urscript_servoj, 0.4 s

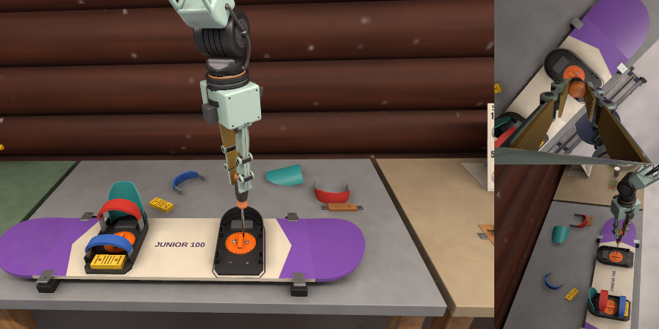R joints 26 24 115 -4 38 32, 616 -307 258, 2 -5 -100, -83 -56 1, 32. Torso joints 145. Camera -93 -367 717, 86 5 -51, 4 -100 -3
servoj([0.4625, 0.4256, 2.0145, -0.0645, 0.6596, 0.5671])
rq_move(209)
set_torso([0.145])

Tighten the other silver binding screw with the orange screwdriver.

servoj([0.4698, 0.4164, 2.0328, -0.0135, 0.6363, -0.1103])
rq_move(230)
